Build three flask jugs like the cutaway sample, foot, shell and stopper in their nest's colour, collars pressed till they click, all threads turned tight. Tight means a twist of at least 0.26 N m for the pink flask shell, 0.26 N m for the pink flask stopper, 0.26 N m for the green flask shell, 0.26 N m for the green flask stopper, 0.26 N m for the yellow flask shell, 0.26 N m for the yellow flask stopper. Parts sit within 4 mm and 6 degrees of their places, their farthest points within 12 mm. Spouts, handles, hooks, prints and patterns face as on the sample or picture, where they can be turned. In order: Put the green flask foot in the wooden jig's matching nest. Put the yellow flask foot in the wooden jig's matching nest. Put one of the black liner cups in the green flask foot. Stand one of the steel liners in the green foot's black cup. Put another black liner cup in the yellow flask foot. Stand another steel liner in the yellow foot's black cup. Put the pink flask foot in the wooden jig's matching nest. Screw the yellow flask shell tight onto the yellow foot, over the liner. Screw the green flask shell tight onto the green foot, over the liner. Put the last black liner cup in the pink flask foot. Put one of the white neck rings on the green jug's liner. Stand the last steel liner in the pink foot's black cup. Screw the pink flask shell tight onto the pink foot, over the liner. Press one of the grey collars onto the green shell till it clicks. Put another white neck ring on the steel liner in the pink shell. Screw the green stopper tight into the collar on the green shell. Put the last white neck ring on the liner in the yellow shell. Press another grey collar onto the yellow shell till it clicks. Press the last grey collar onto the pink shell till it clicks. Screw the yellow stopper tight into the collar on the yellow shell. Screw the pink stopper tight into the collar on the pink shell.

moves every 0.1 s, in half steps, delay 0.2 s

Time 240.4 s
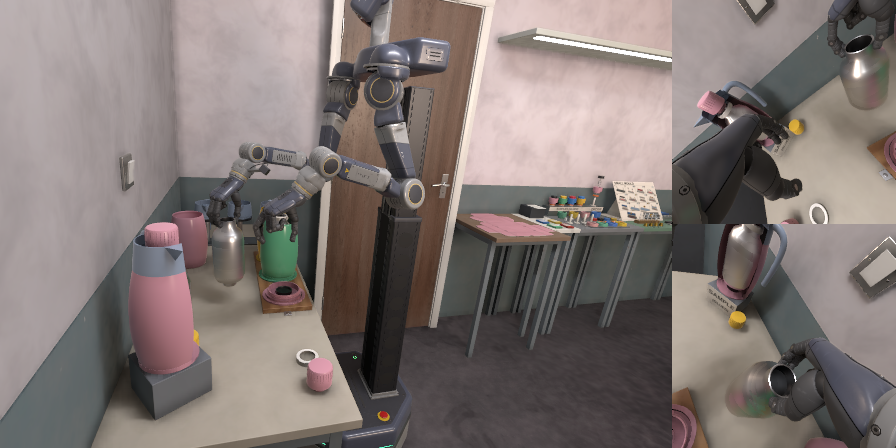C517 R423586524503600503434504425044t515517624i524577625m507576625r490542556l478542551e490551596 L467581477500600500596500527064t515493624i524414625m507414625r490460566l479461560e557553518

R598486519504492495500
R595498518505492497500
R589508516505492497500
R577520514504494495500
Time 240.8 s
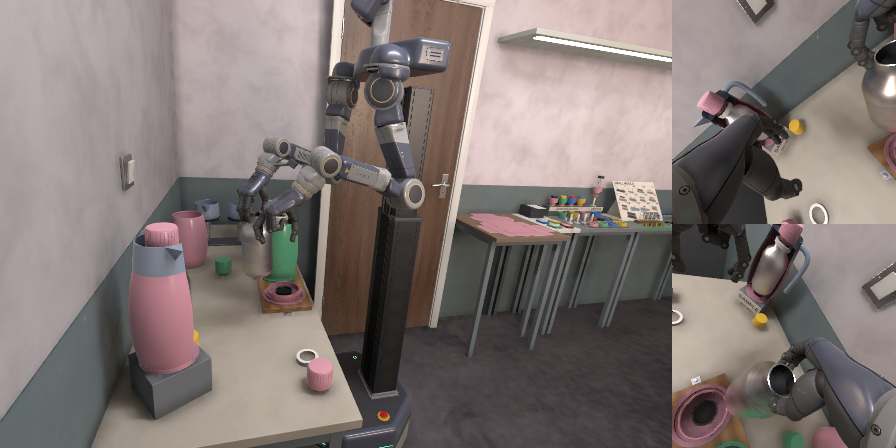C517 R445582527505600506439508421044t515517624i524577625m507575625r490542556l478542551e498555604 L467581477500600500596500527064t515493624i524414625m507414625r490460566l479461560e557553518

R560528512503496496500
R542530509502496499500
R529526507502498499500
R515520503
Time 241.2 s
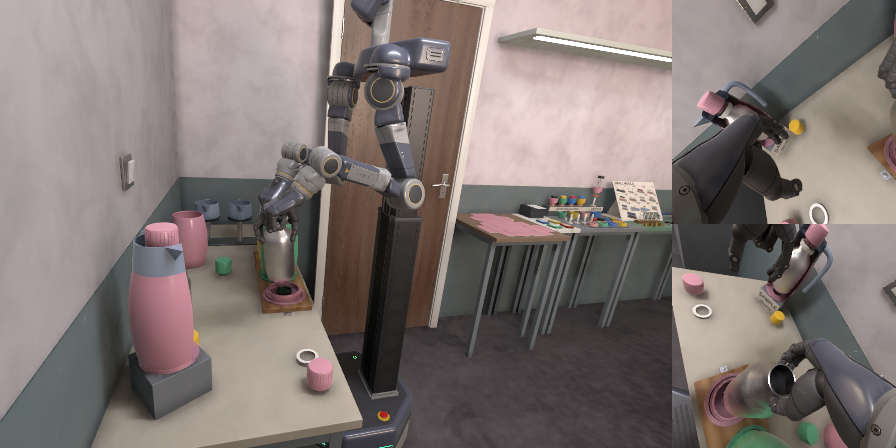C517 R460587530506599509442511419044t515517624i524577625m507575625r490542556l478542551e504557613 L467581477500600500596500527064t515493624i524414625m507414625r490460566l479461560e557553518

R505514502
hold
hold
hold
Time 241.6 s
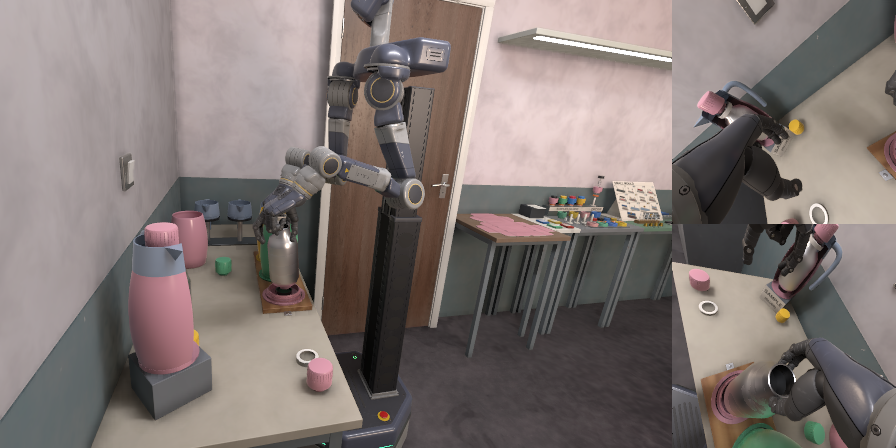C517 R463592530507599510443512419044t515517624i524577625m507575625r490542556l478542551e505557616 L467581477500600500596500527064t515493624i524414625m507414625r490460566l479461560e557553518

R498506497503500498500
R495514491504500495500
R494512490504500495500
R493508492
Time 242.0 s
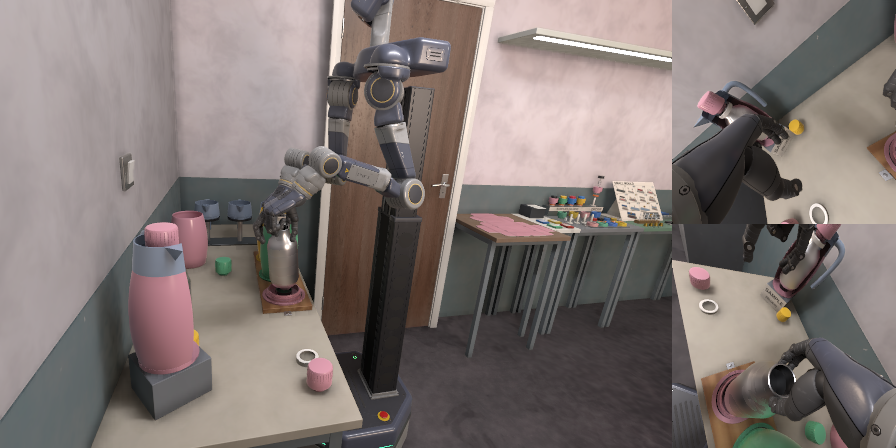C517 R463593530508599511443514419044t515517624i524577625m507575625r490542556l478542551e504557615 L467581477500600500596500527064t515493624i524414625m507414625r490460566l479461560e557553518

R494504494502500499500
R498500497
R499498498498500501500t503520496r500501500
R502498503496500505500
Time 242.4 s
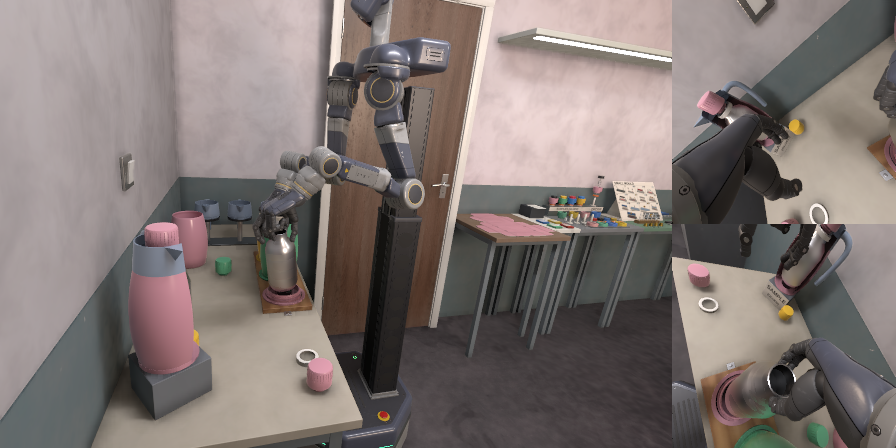C517 R461595528510599513444516419044t515517624i524577625m507575625r490542556l478542551e503557612 L467581477500600500596500527064t515493624i524414625m507414625r490460566l479461560e557553518

R512500516492500507500
R520500528487500510500
R524500535485500511500
R524502535484500509500
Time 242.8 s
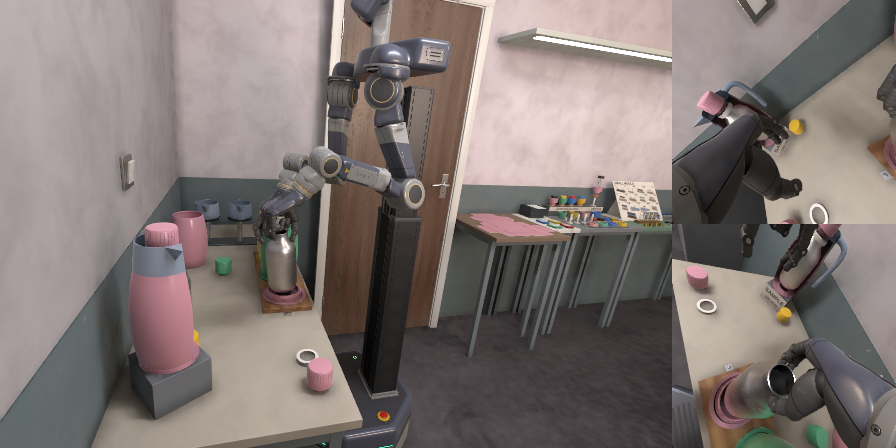C517 R462595529506599509443511419044t516517624i524577625m506575625r490543556l478542551e504557615 L467581477500600500596500527064t515493624i524414625m507414625r490460566l479461560e557553518

R516502525488500507500
R510502513
R505502504498498501500
hold
